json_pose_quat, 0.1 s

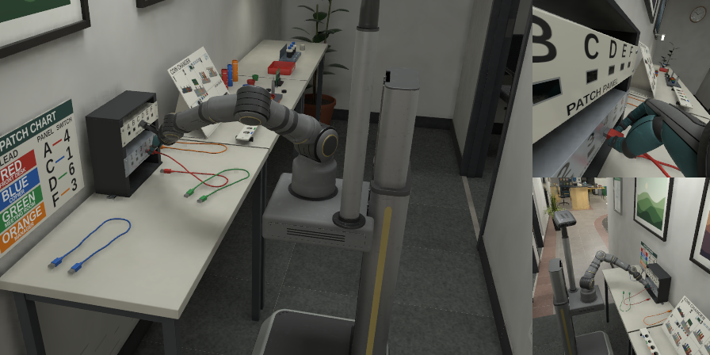R 599 -61 99, 60 -3 -80, 4 -100 6, 1, tips 13 30 104, 13 50 105, 5 38 53. Base. Camera -102 1437 797, 19 -88 -44, -98 -22 2
{"arm": {"position": [0.599, -0.061, 0.099], "rotation": [0.023, 0.948, 0.027, 0.315], "gripper": 0.001, "thumb": [0.013, 0.030, 0.104], "index": [0.013, 0.050, 0.105], "middle": [0.005, 0.038, 0.053]}, "base": [0.000, 0.000, 0.000]}

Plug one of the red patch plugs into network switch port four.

{"arm": {"position": [0.606, -0.058, 0.098], "rotation": [0.022, 0.948, 0.028, 0.317], "gripper": 0.000, "thumb": [0.018, 0.058, 0.090], "index": [0.019, 0.021, 0.090]}}
